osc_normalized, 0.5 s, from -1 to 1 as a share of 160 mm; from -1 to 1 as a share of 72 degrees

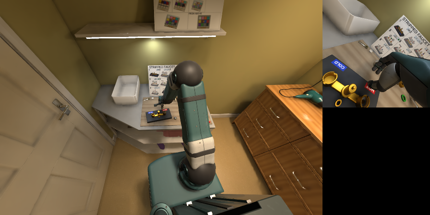R 600 31 91, 0 3 -100, 100 -1 0, 30, tips 15 24 124, 24 70 125, 6 69 125. Base. Head -12 52. Camera 14 157 821, 61 -13 -78, -21 -98 0

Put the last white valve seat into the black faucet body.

[0.678, 0.201, 0.021, -0.010, 0.002, 0.050, 0.37, 0.000, 0.000, 0.000, 0.000, 0.000, 0.000, 0.000, 0.000, 0.000, 0.000, 0.000, 0.000, 0.000, 0.000]
